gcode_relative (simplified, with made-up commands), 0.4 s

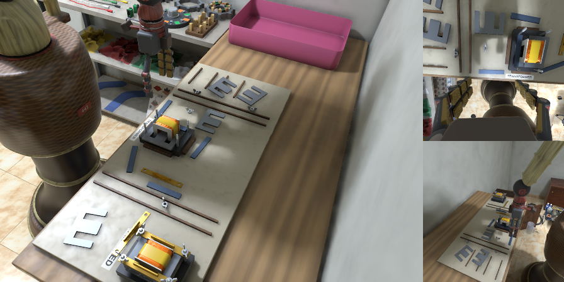R 424 110 123, 1 -1 -100, 11 -99 1, 106. Base. Camera 875 -547 692, -26 64 -72, 91 41 4

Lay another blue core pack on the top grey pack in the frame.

G91 G1 X-2.1 Y5.0 Z-51.6 A-0.2 B0.4 C-2.5 S105.5
